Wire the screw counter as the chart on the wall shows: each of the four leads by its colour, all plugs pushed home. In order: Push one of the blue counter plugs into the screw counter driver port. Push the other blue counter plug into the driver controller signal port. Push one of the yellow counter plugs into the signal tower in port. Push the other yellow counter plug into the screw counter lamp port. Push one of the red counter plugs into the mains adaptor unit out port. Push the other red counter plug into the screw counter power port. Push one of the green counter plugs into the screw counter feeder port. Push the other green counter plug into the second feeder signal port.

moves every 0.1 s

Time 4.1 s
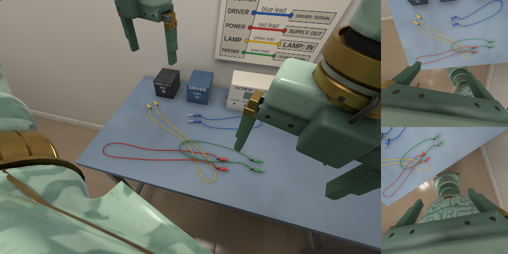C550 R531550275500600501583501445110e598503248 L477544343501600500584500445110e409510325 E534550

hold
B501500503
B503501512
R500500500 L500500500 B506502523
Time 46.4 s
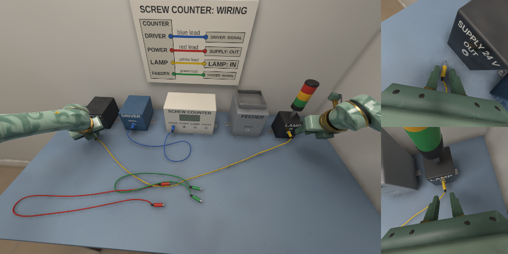C546 R608612353503587549600500493026e629539262 L389636368472587541582500557025e384551286 E504546

L500507499
hold
L500500500
L500500499500500500475
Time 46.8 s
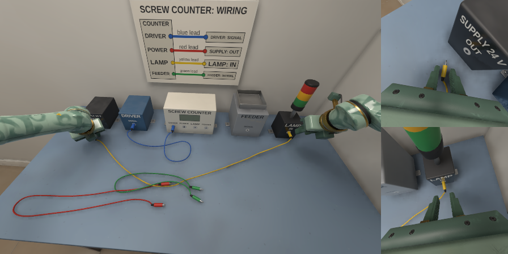C546 R608612353503587549600500493026e629539262 L389637368472587541582500557025e384552286 E504546

hold
hold
L500499500
hold
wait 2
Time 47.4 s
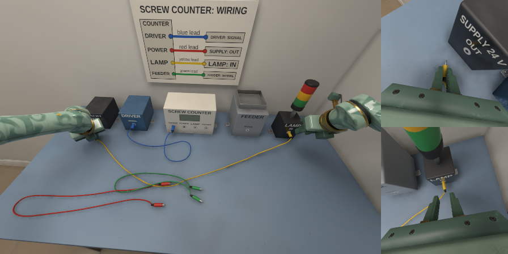C546 R608612353503587549600500493026e629539262 L389637368471587541582500557010e384552286 E504546

L500486500
L503472500
L512460499500502500500
L525458498500504500500
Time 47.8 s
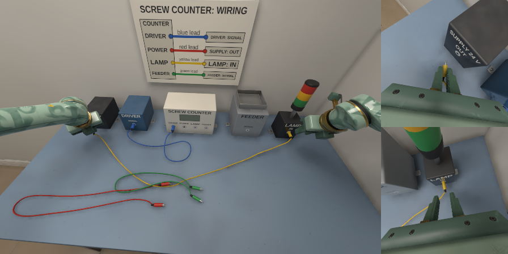C546 R608612353503587549600500493026e629539262 L392625368472586542583500555010e382548285 E504546

L543467497500508500500e501484503
L558481497499511500500e509489510
L566491496499512500500e516495517
L568495496500512500500e519498519
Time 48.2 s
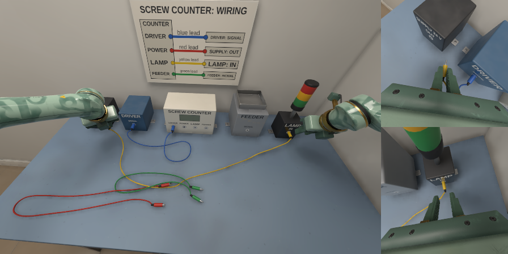C546 R608612353503587549600500493026e629539262 L415617366479587545591500542010e384543288 E504546

Re500497501 L568496495500512500500e523498520
L568495495500513500500e526498521
L567495495500513499500e528499521
L567496496500513499500e531501521
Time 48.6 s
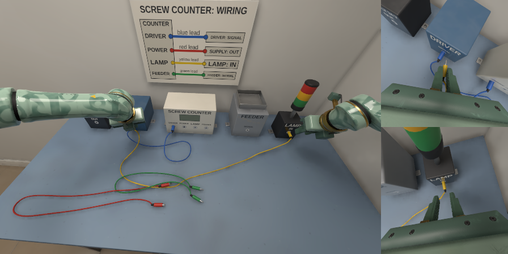C546 R608612353503587549600500493026e629538263 L443616365487586549597500525010e395542296 E504546

L566497496500512499500e534501520
L565499495500512500500
L564501495500512500500
L563504496500512500500
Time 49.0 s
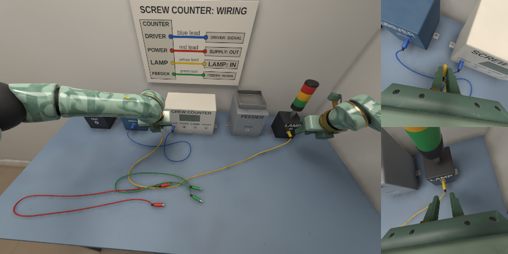C546 R608612353503587549600500493026e629539263 L471616363495587550600501508010e410543305 E504546

L560508496500511499500
L555510496500511499500e539509510
L543510497501508499500
L529508498501506500500
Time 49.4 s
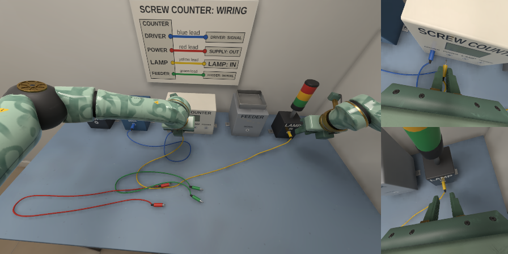C546 R608612353503587549600500493026e629538263 L491620362502587550600500495010e426547309 E504546

L514504498
L504501499
hold
hold
L508503500
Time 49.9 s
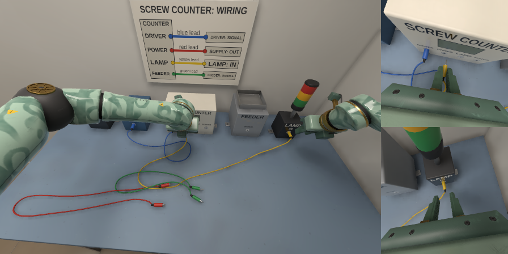C546 R608612353503587549600500493026e629538263 L493621362503587550600500493010e429548309 E504546

L517508501
L523511503
L524511504
L519509505
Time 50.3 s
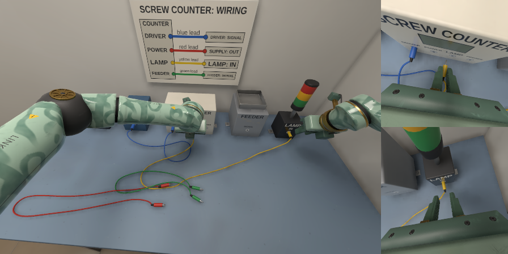C546 R608612353503587549600500493026e629538263 L502625363503587550600501494010e437552309 E504546

L513507506
L506503504
hold
hold
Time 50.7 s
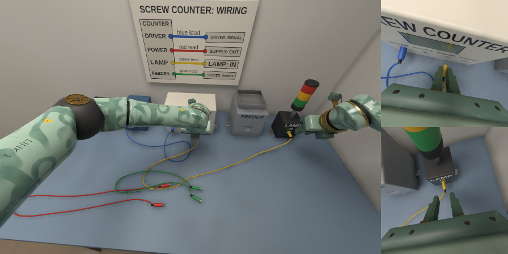C546 R608612353503587549600500493026e629538263 L505627365503587550600500493010e442554309 E504546

hold
hold
hold
L498500504
L497500508
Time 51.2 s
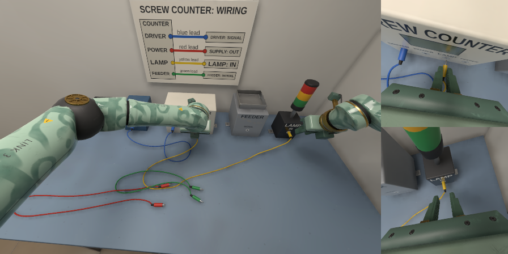C546 R608612353503587549600500493026e629539263 L505627366503587550600500493010e442554309 E504546

L498500509
L500499508
L500499506
hold
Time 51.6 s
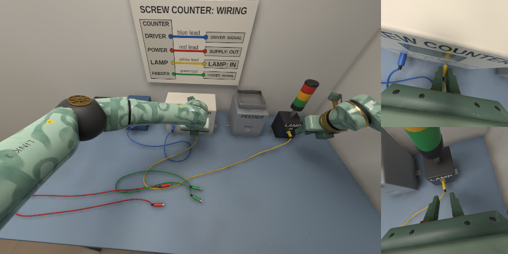C546 R608612353503587549600500493026e629539263 L504627369503587549600500493010e443555309 E504546

hold
hold
L500499505500500500500
L500499508499500500500
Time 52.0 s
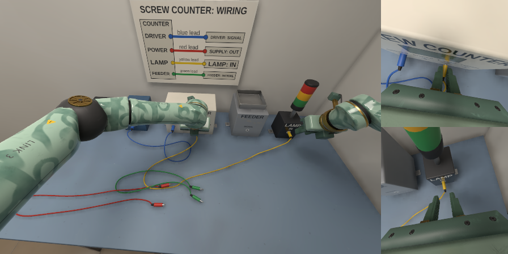C546 R608612353503587550600500493026e629539263 L505627369503587548600500493010e443555309 E504546

L501500510499501500500
L501500512
L500500510501500499500
L500500506
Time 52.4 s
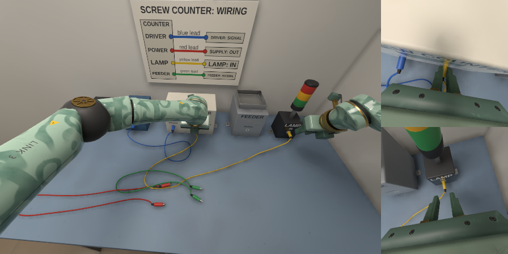C546 R608612353503587550600500493026e629539263 L505627371504589546600500493010e445556309 E504546

L500500503
L499500499502500500500e498496501
L500500498
hold
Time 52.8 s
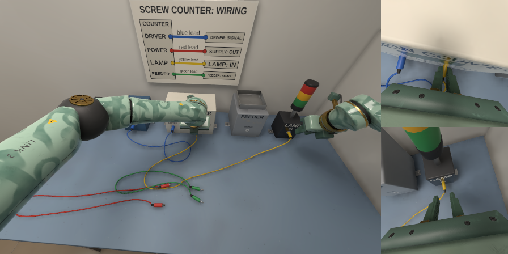C546 R608612353503587549600500493026e629539263 L504627370503588548600500493010e444555309 E504546

hold
hold
L500500499500500500516
hold
hold
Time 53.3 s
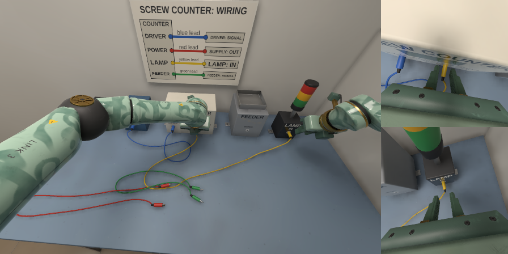C546 R608612353503587549600500493026e629539263 L505628370503588548600500493026e444555309 E504546

hold
L499493496
L499482489
L495472479499502500490
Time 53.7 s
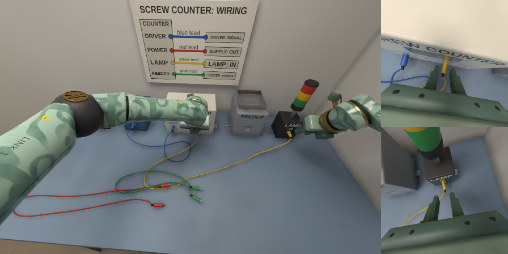C546 R608612353503587549600500493026e629539263 L504623367504588548600500493025e442553309 E504546

L490467470499504500500
L478471465498509500500
L463483462496516501500
L452495461495522502500e434489487
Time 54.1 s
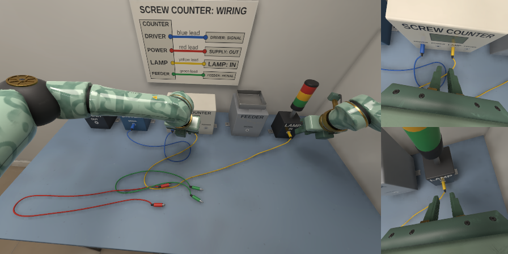C546 R608612353503587549600500493026e629539263 L493613353511589544597500476016e424544309 E504546

L447503461495525502500e431494479
L445506461494526502500
L445506461494526502500
L445506461495526503500
